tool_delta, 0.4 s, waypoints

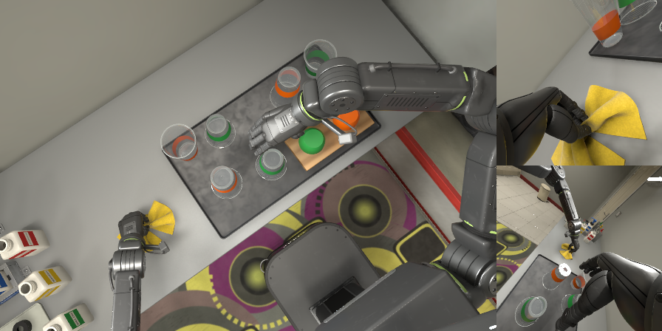R 48 703 164, 0 100 0, -93 0 -37, 81, tips 13 -10 103, 18 89 104, 3 90 105, -11 90 102, -24 88 86. L -320 1004 -3, 0 100 0, 37 0 -93, 4, tips 14 -26 105, 19 -43 106, 3 -43 106, -10 -38 102, -24 -74 92. Base. Camera 1025, -2 99 16, 100 2 0

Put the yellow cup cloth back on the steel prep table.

R500500572i500500500r500500500 L500500501500500500566t498535499i500456500m500458501r499452501l500490496 B500500500
